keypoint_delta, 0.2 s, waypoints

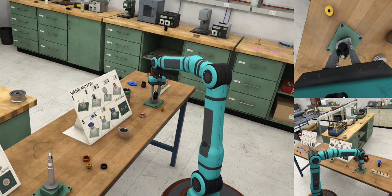R 148 848 1810, 0 100 -1, -94 0 -34, 35. Camera 924, 5 44 90, 99 -11 0

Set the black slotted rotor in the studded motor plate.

R500500501514501503489501495
